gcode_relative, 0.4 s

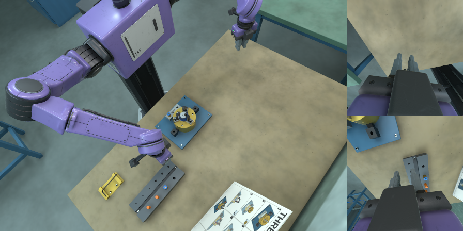R 472 -308 119, 0 1 -100, 100 -8 0, 31. L 401 309 131, 0 0 -100, -46 -89 0, 20. Base. Camera 715 -342 898, -38 22 -90, 74 66 -15

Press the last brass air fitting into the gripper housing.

T1 G91 G1 X48.4 Y-59.3 Z-32.2 A0.1 B0.0 C24.7 S30.6
